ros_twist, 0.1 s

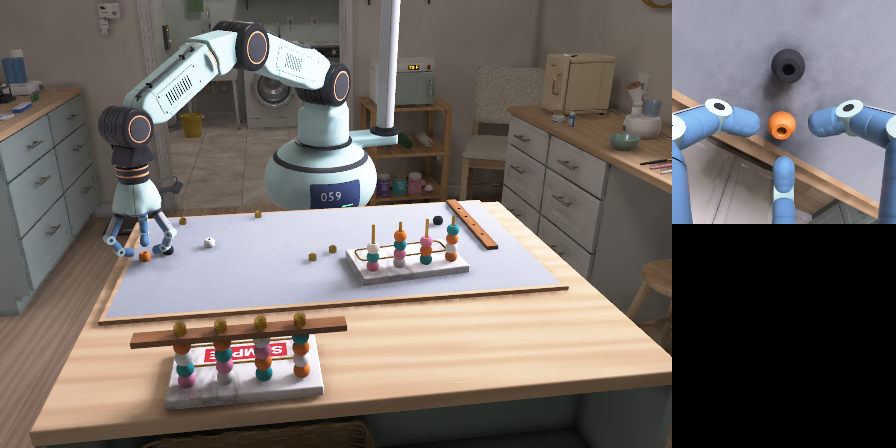R 448 -509 30, 1 -1 -100, 100 -6 1, 40, tips 0 -28 132, 25 14 132, -24 14 132. Base. Camera 1562 -448 516, -88 27 -38, 30 95 -1

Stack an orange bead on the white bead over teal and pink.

twist: {linear: {x: 0.000, y: 0.000, z: -0.053}, angular: {x: 0.00, y: 0.00, z: 0.00}}
gripper: {position: 0.040}
thumb: {thumb_x: 0.000, thumb_y: 0.000, thumb_z: 0.000}
index: {index_x: 0.000, index_y: 0.000, index_z: 0.000}
middle: {middle_x: 0.000, middle_y: 0.000, middle_z: 0.000}
cmd_vel: {linear: {x: 0.000, y: 0.000}, angular: {z: 0.00}}
